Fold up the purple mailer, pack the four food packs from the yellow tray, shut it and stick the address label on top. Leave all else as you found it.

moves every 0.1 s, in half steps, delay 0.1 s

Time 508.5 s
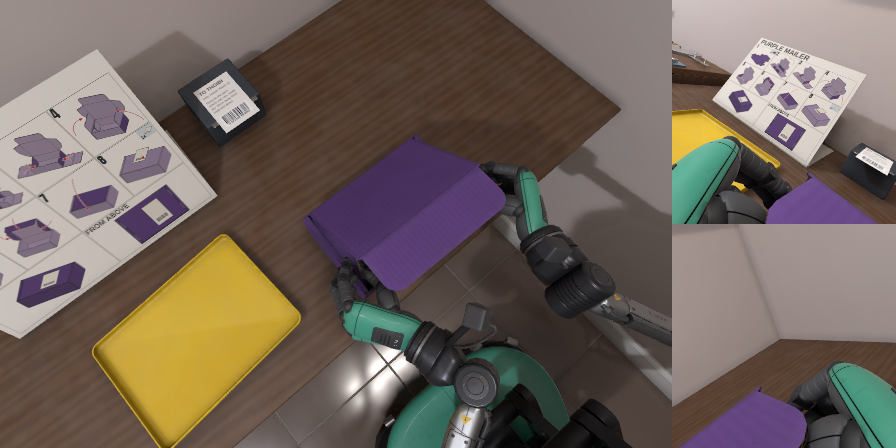C572 R550642315426548548544480588000t519542623i520557625m502549624r488546619l472550609e651641238 L503640281475548584596520517000t517460623i520445625m506448625r488455619l473451610e516636165

Rt500535479i499474487m503490494
Lt498464480i499523489m502511495
Rt499519492i500486495m502495497 Lt498481492i500512495m502505498
Rt499500500i499500500m499500500 Lt499500500i500501500m499500500
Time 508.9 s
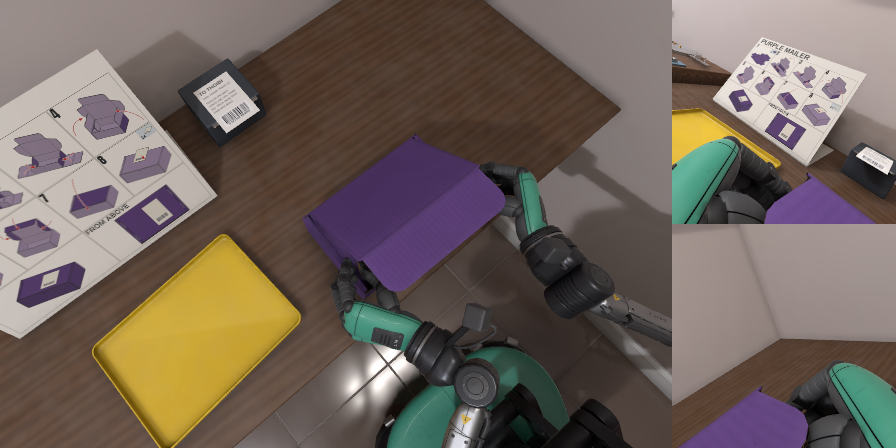C572 R550642315426549547544481588000t519542624i521557626m503549624r488546619l472550609e651641238 L503640281475548584597520517000t517460624i521445625m505449625r488455619l473451610e516636165

R492508500t500499500i499501500m499501500r500501500l500501500 Lt500501500i500499500m498500499r500499500l500499500
Rt500499500i499501500m499502500r500502500l500502500 L504506505t500501500i499499500m499498500r500498500l500498500
Rt499499500i500501500m500502500r500503500l500503500 Lt500501499i500499499m500498499r500497500l500497500
Rt499498500i500501500m500503500r500504500l500504500 Lt499502499i500499499m500497499r500496500l500496500
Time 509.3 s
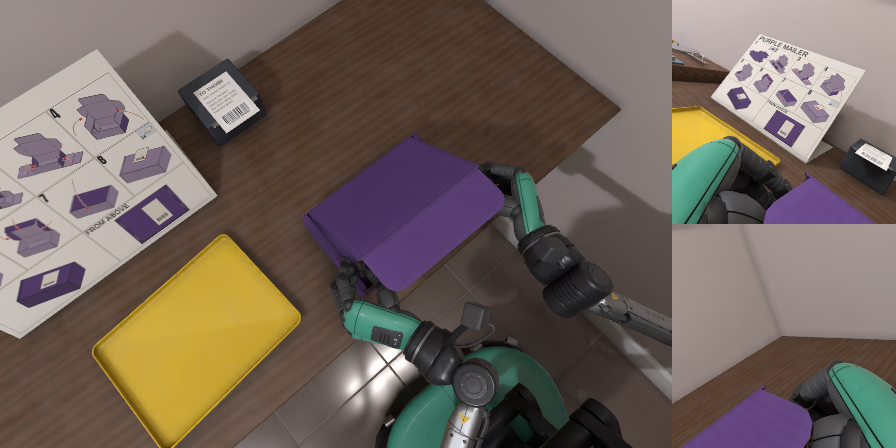C572 R549643315426549546543481588001t520540624i520561626m502551624r488547619l472552609e651641238 L503641281477549584597519516003t517462624i520441626m503448625r488453619l473449610e516636164

Rt498491500i501507499m499509500r499513502l499511500 Lt499508500i500493499m500489500r499488501l500490500
Rt497485500i501513498m499516501r499516502l500516500 Lt498514501i500486500m501486501r500484502l500484500
Rt497481501i501519498m500516501r499519502l500520500 Lt499517501i500480499m501485501r500481502l499479500
Rt498481500i501521498m502517500r499518501l501516501 Lt499518501i500482500m501484501r500481502l500480500
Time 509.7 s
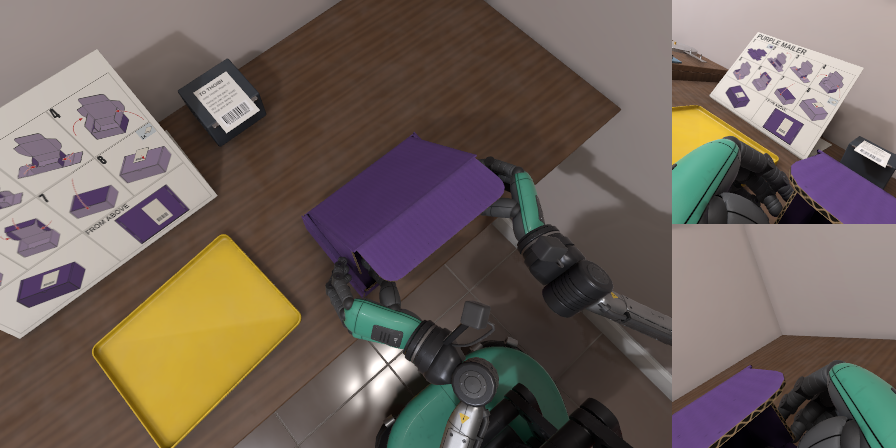C572 R549643315426550546542481589030t517526624i521574625m501567625r487564621l472569609e651641239 L504641282478550584597519515030t516475624i521427625m503433625r488436621l473432610e516636165

Rt498481500i500516500m502517500r500519501l500519500 Lt499518500i500485500m500483500r500479501l499479500
Rt499482500i500513501m502519500r501521500l500519498 Lt500518500i500486501m500481500r500484501l501484499
Rt499482500i500512501m501520500r501521500l500517496 Lt500518500i500485501m500480500r500479500l501487497
Rt500483499i500514500m501519500r500516499l500514494 Lt500518499i500487500m501480500r500479500l501490496
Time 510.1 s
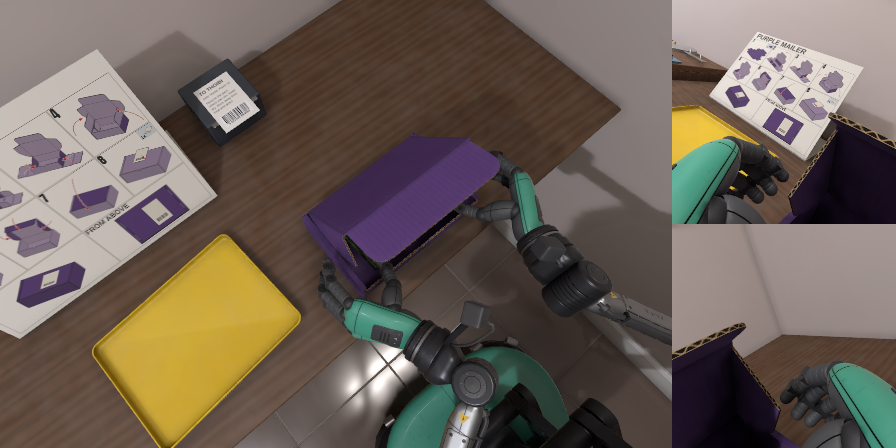C572 R549644315426550546542481589076t515502625i521596625m503590625r488591622l472593608e651640239 L504641282478550584597519515076t515498625i521405626m503410626r488412622l473409609e516636165

Rt500486498i500510499m501516500r500513500l500511494 Lt500514498i500491499m500484500r500482499l499487494
Rr500508500l500507496 Li500494498
Rt500496499r500507500l501502499 Ll499494497
hold
